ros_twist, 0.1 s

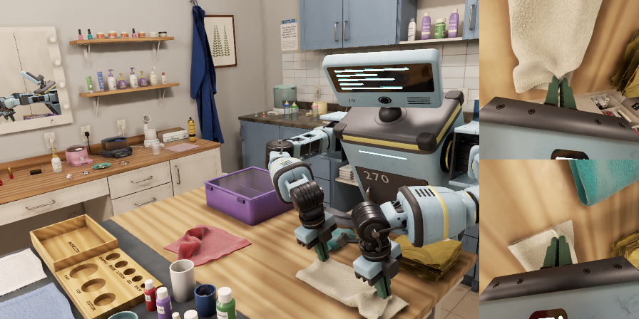R 514 23 43, -28 4 -96, -95 14 28, 3. L 545 229 42, -27 4 -96, -95 14 27, 5. Base. Camera 1286 631 619, -60 -75 -27, -76 64 -7

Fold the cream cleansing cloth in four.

right_twist: {linear: {x: -0.002, y: 0.001, z: -0.025}, angular: {x: -0.01, y: -0.22, z: 0.00}}
right_gripper: {position: 0.003}
left_twist: {linear: {x: 0.002, y: 0.000, z: -0.020}, angular: {x: -0.01, y: -0.27, z: -0.04}}
left_gripper: {position: 0.004}
cmd_vel: {linear: {x: 0.000, y: 0.000}, angular: {z: 0.00}}
